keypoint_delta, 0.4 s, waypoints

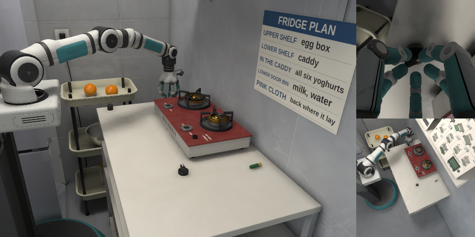R -43 584 1538, -1 100 0, -19 0 -98, 26, tips 0 -23 144, 20 -6 143, 12 17 143, -12 17 143, -19 -6 143. Base. Camera 626, 1 42 91, 100 -2 0

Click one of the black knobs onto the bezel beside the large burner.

R501511502507500512494501493t500497502i504498503m502504503r496504503l495498503
